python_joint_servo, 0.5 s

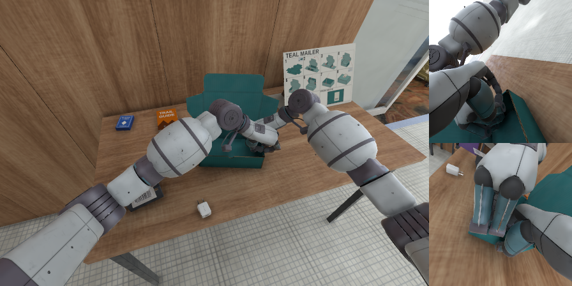R joints 62 33 -37 84 78 -80 -58, 738 -160 836, 1 0 -100, 9 100 0, 8, tips 21 43 153, 29 69 154, 6 73 154. L joints 64 17 -51 95 64 -63 -45, 680 -165 880, 25 -19 -95, 6 98 -18, 0, tips 24 -48 130, 29 -66 132, 9 -55 88. Torso joints 487. Base. Head 2 48. Camera 186 4 1451, 68 3 -74, 4 -100 0
right.servo_j([1.088, 0.576, -0.652, 1.460, 1.368, -1.397, -1.008])
right.gripper.move(0.008)
right.move_thumb(0.021, 0.043, 0.153)
right.move_index(0.029, 0.069, 0.154)
right.move_middle(0.006, 0.073, 0.154)
left.servo_j([1.112, 0.290, -0.892, 1.659, 1.108, -1.096, -0.785])
left.gripper.move(0.000)
left.move_thumb(0.024, -0.048, 0.130)
left.move_index(0.029, -0.066, 0.132)
left.move_middle(0.009, -0.055, 0.088)
torso.move(0.487)
base.move(0.000, 0.000, 0.000)
head.move(0.041, 0.831)

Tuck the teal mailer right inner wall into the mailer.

right.servo_j([1.096, 0.572, -0.652, 1.452, 1.371, -1.400, -1.012])
right.gripper.move(0.000)
right.move_thumb(0.022, 0.048, 0.152)
right.move_index(0.029, 0.067, 0.153)
left.servo_j([1.092, 0.287, -0.908, 1.629, 1.094, -1.070, -0.819])
left.move_thumb(0.025, -0.051, 0.131)
left.move_index(0.029, -0.061, 0.134)
torso.move(0.485)
